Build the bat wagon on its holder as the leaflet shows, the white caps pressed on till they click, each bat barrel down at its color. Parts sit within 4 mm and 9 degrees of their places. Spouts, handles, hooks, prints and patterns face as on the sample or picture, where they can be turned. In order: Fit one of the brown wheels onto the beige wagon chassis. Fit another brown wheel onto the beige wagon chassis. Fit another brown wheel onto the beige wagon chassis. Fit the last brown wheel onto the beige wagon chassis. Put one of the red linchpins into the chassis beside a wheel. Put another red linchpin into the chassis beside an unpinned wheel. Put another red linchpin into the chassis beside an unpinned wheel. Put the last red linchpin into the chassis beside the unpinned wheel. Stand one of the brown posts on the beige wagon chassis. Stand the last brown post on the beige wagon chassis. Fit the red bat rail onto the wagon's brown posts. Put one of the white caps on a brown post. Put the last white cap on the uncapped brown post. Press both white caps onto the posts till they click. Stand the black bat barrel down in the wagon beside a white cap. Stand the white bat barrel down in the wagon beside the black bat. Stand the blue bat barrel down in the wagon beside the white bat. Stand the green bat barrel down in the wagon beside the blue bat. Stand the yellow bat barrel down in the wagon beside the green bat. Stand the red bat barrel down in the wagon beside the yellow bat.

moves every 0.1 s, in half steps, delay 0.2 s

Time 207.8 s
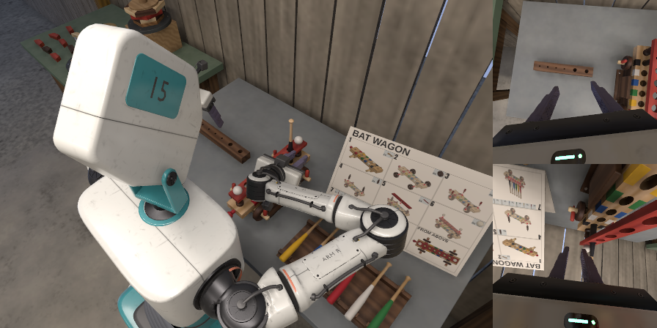C551 R528699415546549574416497555030e558653323 L453692457517594529586500449080e368644442

R549542419468506524500
R550542417471506523500e516492411
R549542414471504523500
R549540414468504524500
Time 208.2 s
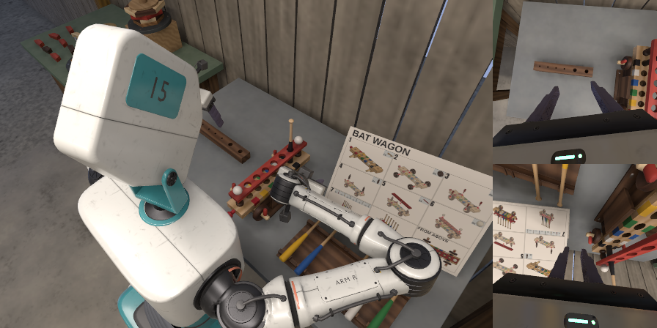C551 R539708398538572559419495559030e564652303 L453692458517594529586500449080e368644442

R549540414468506524500
R549540414471506523500
R549540414471506523500
R549538414469506522500e494498452
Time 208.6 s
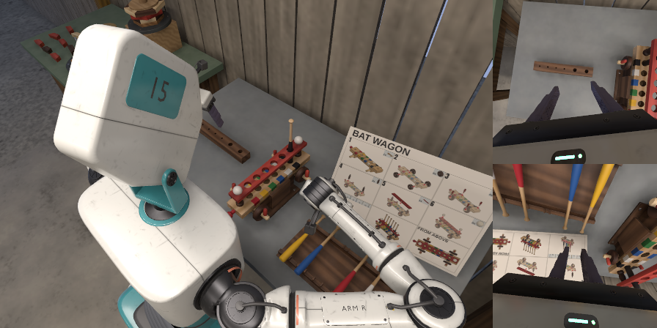C551 R549717379525588540422494563030e566652285 L453692457517594529586500449080e368644442

R547538413469504522500
R547536413469504522500
R548536412468506524500
R549534414469506522500
